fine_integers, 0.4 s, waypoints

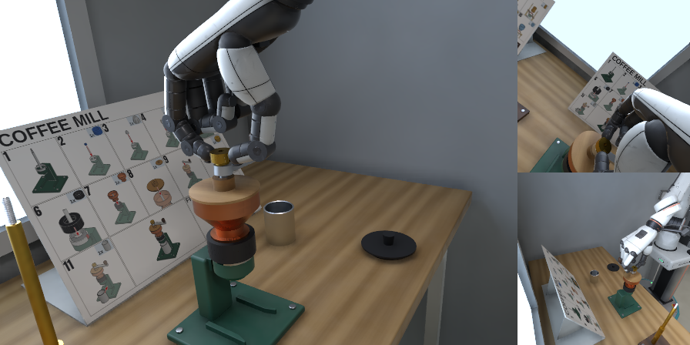R 565 256 1011, 1 0 -100, 99 13 1, 9, tips 23 43 155, 26 85 156, 9 63 99, -14 59 88, -31 58 79. Base. Camera 230 577 1168, 62 -70 -35, -77 -64 -8
56519,25649,101121,20633,23630,77,947,2298,4318,15455,2566,8514,15628,892,6275,9883,-1430,5905,8799,-3069,5760,7950,0,0,0

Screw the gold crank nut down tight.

56523,25718,101173,20634,23621,66,1591,2058,3964,15461,2995,8948,15633,890,6275,9808,-1434,5898,8805,-3019,5768,7958,-2,4,1
